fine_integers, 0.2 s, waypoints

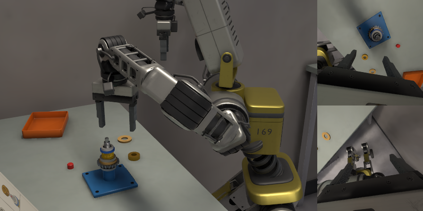R 250 -220 230, 0 0 -100, 0 -100 0, 110. L 350 224 148, 0 -1 -100, 97 -23 0, 78. Base. Camera 159 1212 607, 7 -92 -38, -100 -8 -1
25034,-22020,22975,-31415,25,-8,11000,34987,22431,14798,24572,19494,-106,7773,0,0,0

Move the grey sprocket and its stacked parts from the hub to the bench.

25029,-22016,23007,-31420,22,-11,11000,36499,26218,15547,24601,19537,-38,7773,-4,-7,-2
